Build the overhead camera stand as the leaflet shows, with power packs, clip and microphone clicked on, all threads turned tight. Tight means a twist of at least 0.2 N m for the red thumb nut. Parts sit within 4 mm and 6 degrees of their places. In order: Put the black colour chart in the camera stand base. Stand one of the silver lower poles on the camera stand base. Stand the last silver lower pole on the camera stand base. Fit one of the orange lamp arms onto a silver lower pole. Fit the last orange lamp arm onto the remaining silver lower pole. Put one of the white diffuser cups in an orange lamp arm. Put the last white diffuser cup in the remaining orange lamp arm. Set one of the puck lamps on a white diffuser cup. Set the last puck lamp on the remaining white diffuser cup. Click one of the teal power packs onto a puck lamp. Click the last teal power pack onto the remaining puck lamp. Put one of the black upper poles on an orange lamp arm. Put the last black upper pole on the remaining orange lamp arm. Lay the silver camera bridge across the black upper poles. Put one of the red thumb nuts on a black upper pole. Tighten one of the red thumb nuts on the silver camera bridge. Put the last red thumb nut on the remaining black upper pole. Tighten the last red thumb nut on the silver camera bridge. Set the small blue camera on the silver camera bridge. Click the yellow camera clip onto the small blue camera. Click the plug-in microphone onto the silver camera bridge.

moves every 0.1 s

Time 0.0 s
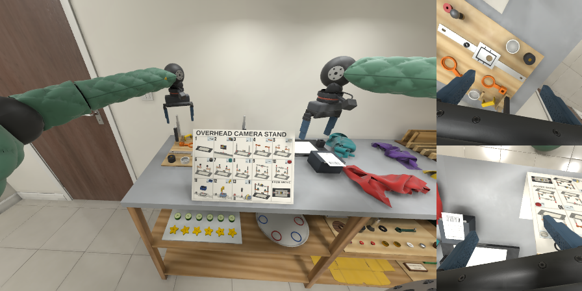C530 R592564374500600500404500471110e679514281 L452569427500600500404500471110e376530326

R500498498 L499498498
R500497498 L499497498
R500494498e498494506 L499494499e507499505
R499489498e498489506 L500490499e507495505
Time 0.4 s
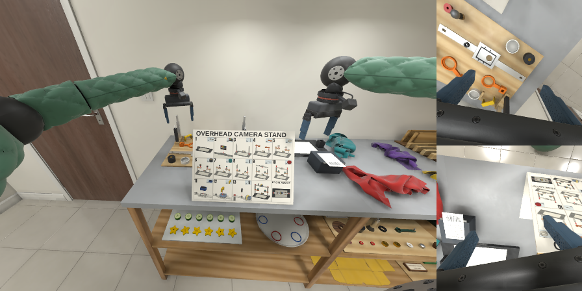C530 R592564374500600500404500471110e679515281 L451569427500600500404500471110e376531326

R499485498e497484506 L500485498e507490505
R500481498e497481506 L499482498e507486504
R500477498e497478506 L499477498e507482505
R500473498e497475506 L499473498e508480505
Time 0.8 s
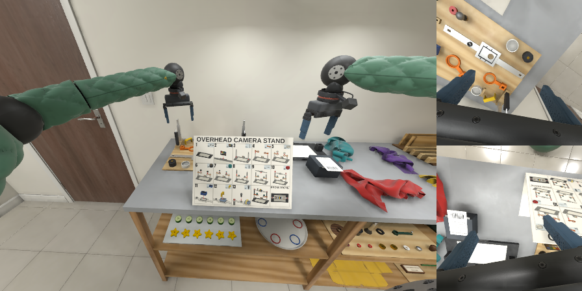C530 R592563374500600500404500471110e679515281 L452568427500600500404500471110e376531326

R499472498e497474505 L499472498e508480505
R499474498e497475506 L499475499e508482505
R499476498e497476506 L500476499e508482505
R500479498e498477506 L500478499e508483505
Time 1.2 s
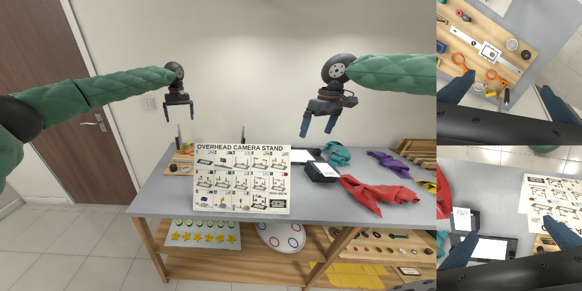C530 R592562374500600500404500471110e679515281 L452567427500600500404500471110e376531326

R500477498e497476506 L499476499e507481505
R500475498e497475506 L499476498e507481505
R499476498e497476506 L499477498e507481505
R499479498e498478506 L499479498e507484505
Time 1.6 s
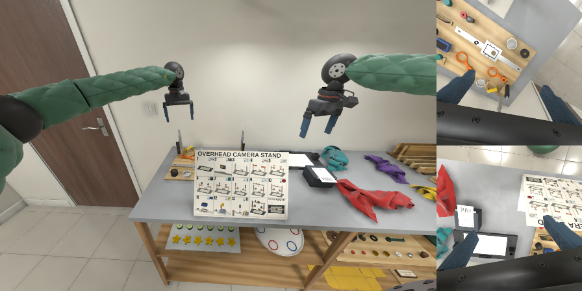C530 R592562373500600500404500471110e679514281 L452567427500600500404500471110e376530325

R500477498e497477506 L499477498e508483505
R500477498e497477506 L499477498e508483505
R500477498e497477506 L499478498e508483505
R499479498e497478506 L499480498e508484505
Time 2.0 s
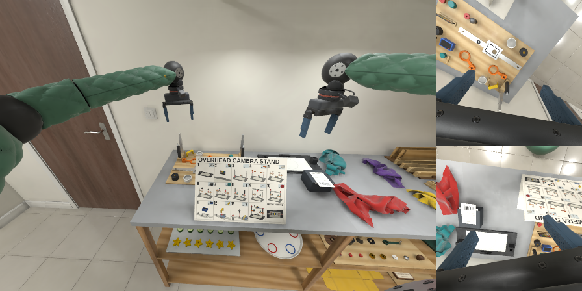C530 R592562373500600500404500471110e679514281 L451567426500600500404500471110e376530325

R499480498e497479506 L499481499e508485505
R500482498e498481507 L499482499e508486506
R500480498e498479507 L500479498e508484506
R500477498e497476506 L500477498e508482505
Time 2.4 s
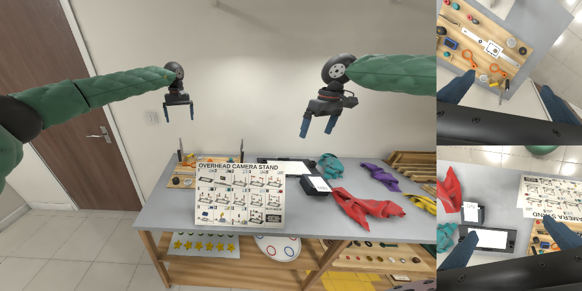C530 R592562373500600500404500471110e679515281 L452567426500600500404500471110e376531325

R499477497e497477506 L499477498e508483505
R499479497e497478506 L499479498e508485505
R499481498e497479507 L499481498e508486506
R500480498e497479507 L499481498e508485506
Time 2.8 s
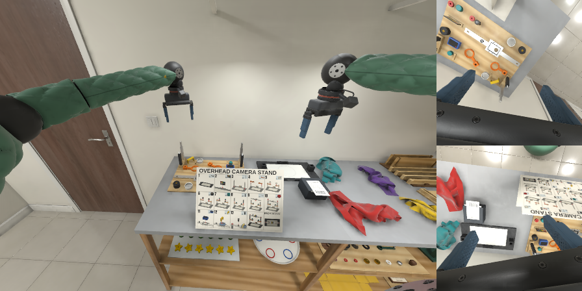C530 R592562373500600500404500471110e679515281 L451567426500600500404500471110e376531325

R500477498e497477506 L499478499e508483506
R500477498e497476506 L499477498e508482506
R500476498e497475506 L500476498e508481505
R499478497e497477507 L499478498e508483506
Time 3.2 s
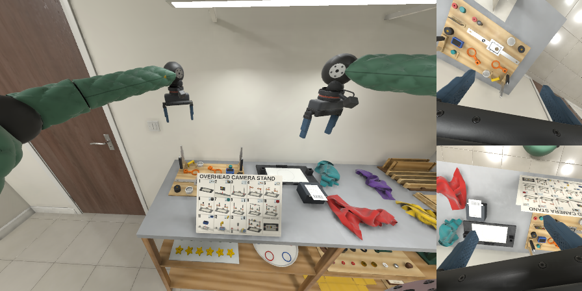C530 R592562373500600500404500471110e679515280 L452567426500600500404500471110e375531325

R499477497e497476507 L499477498e509483506
R500478498e497476507 L499478498e508483506
R500482498e498479507 L499482498e508484506
R499486498e498483507 L499487498e508488506
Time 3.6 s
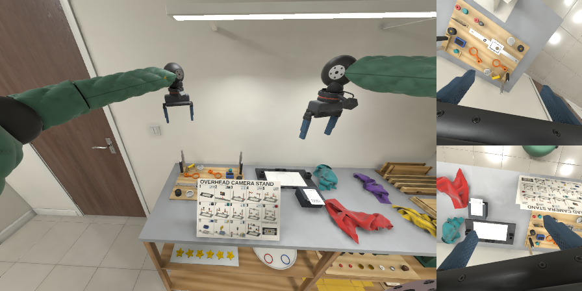C530 R592563373500600500404500471110e679515280 L451568426500600500404500471110e375531325

R499491498e497489507 L499492498e508495506
hold
R500497498
L500497498
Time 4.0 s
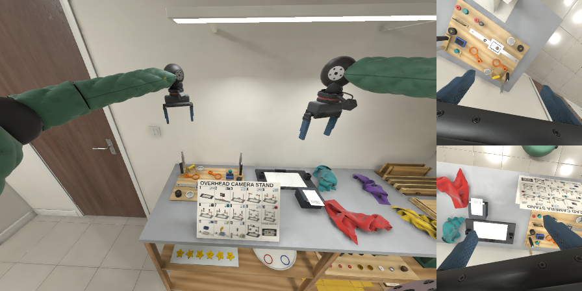C530 R592564373500600500404500471110e679514281 L451569426500600500404500471110e375530325

hold
hold
hold
B504496503
B510490509
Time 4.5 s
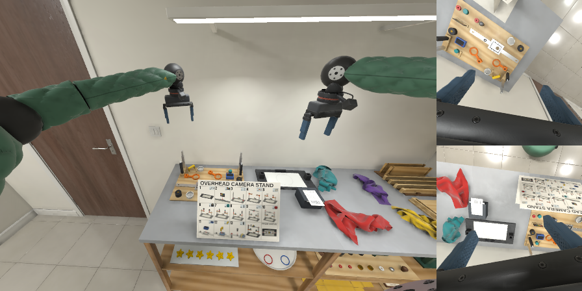C530 R592563373500600500404500471110e679515281 L452568426500600500404500471110e375530326

B515485514
B521479519
B526475522
B529472525
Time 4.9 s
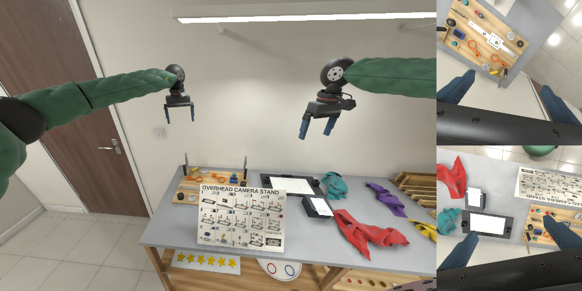C530 R593564375500600500404500471110e679515283 L452569428500600500404500471110e377531327

B530471526
B531470527
B529472526
B526475523
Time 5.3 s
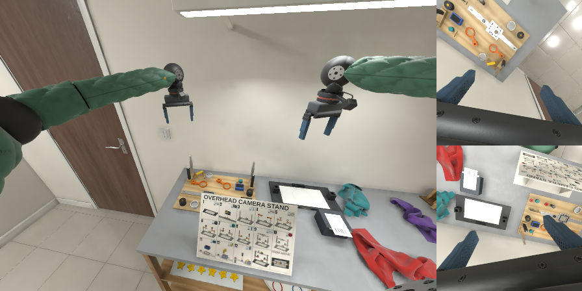C530 R592564373500600500404500471110e679514280 L451569426500600500404500471110e374530324

B522479519
B516484514
B509491508
hold
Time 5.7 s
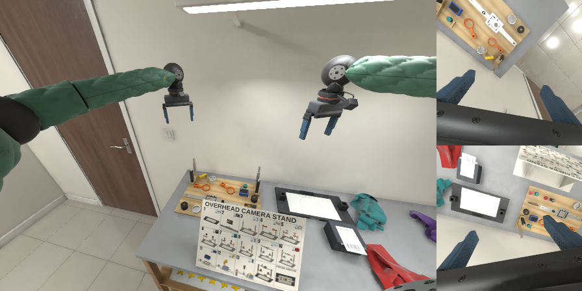C530 R592564372500600500404500471110e679514278 L451569425500600500404500471110e374530323

hold
hold
hold
hold
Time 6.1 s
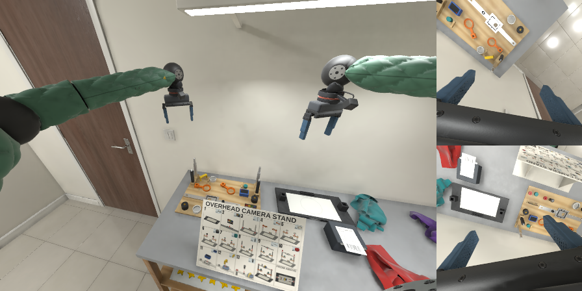C530 R592563373500600500404500471110e679514281 L451568426500600500404500471110e375530325

hold
hold
hold
hold
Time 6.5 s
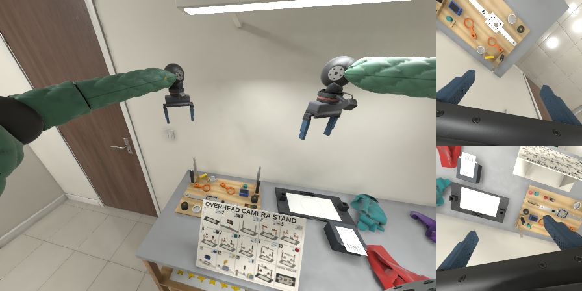C530 R592564373500600500404500471110e679514280 L452569426500600500404500471110e375530324

R497494496 L496497490
R493494499 L494498483
R486501503500499500500 L488499472
R478513506500497500460 L483499462
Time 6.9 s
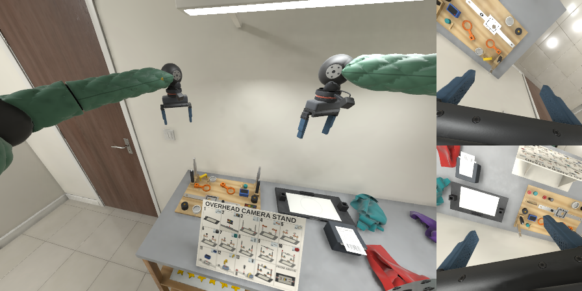C530 R589563374500600500404500470110e677511283 L449569420500600500404500471110e369530322

R471525509500494500460 L480499454
R467534511500491500460 L480498449
R466538510500489500460 L480498447
R467540510501487501464 L480498446e468503473
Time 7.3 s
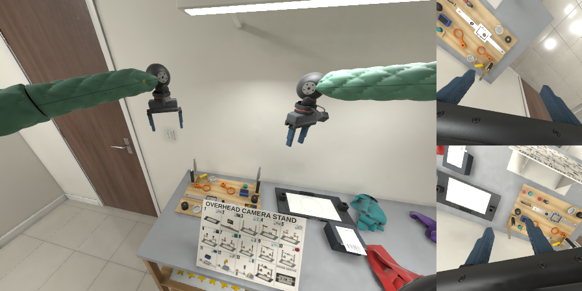C530 R577577379501600499409500459043e670504295 L442569400500600501404500471110e354531310

R467540510501486501500 L480498446e470502472
R467540510501486501500 L480498445e470502470
R469537509501487500500 L479498446
R471537508500487501500 L478498445
